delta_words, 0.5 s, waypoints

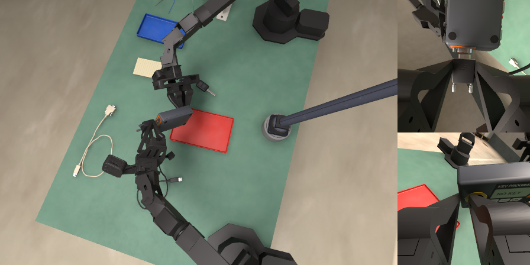R -49 721 247, 19 39 -90, -76 -53 -39, 10. L -135 643 176, -14 28 95, -40 86 -31, 30. Camera 903, 0 97 24, 100 0 0

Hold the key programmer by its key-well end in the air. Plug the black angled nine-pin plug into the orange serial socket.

R tipaway 0 close 9 L right 3 up 1 away 3 tipaway 0 close 9
